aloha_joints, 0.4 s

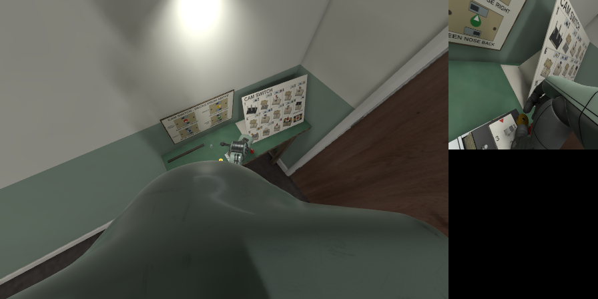R joints 25 -2 96 -12 -57 19, 522 -229 72, 3 -2 -100, 75 -66 3, 14, tips 22 33 128, 23 80 131, 8 52 89, -14 49 80. Torso joints 805. Camera 91 -14 965, 44 -10 -89, -22 -98 0
[0.444, -0.034, 1.673, -0.203, -0.988, 0.326, 0.12, 0.022, 0.033, 0.128, 0.023, 0.080, 0.131, 0.008, 0.052, 0.089, -0.014, 0.049, 0.080, 0.805]

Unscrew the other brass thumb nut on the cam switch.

[0.464, -0.034, 1.672, -0.149, -0.974, 0.237, 0.05, 0.022, 0.036, 0.128, 0.024, 0.072, 0.131, 0.008, 0.052, 0.089, -0.014, 0.049, 0.080, 0.805]
